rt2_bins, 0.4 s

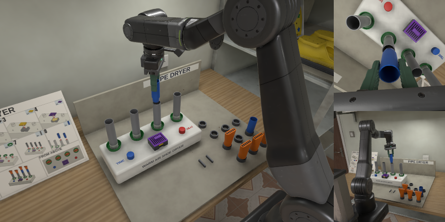R 642 61 296, 0 0 -100, -71 71 0, 31. Base. Camera 44 415 743, 64 -43 -63, -56 -83 0

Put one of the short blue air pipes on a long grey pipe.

0 128 126 127 128 128 128 196 128 128 128
